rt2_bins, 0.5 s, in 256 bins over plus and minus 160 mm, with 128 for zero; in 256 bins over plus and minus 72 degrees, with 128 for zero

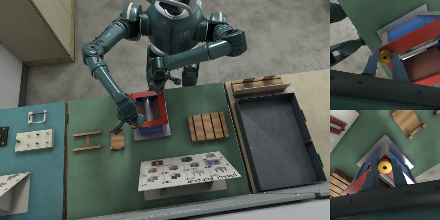R 557 -116 213, 0 0 -100, -24 -97 0, 27. L 365 -23 218, 0 1 -100, 91 -41 0, 27. Base. Camera 840 71 1209, -35 -5 -93, -14 99 0

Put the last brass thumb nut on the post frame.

0 128 128 128 128 128 128 255 128 128 124 128 128 128 254 128 128 128
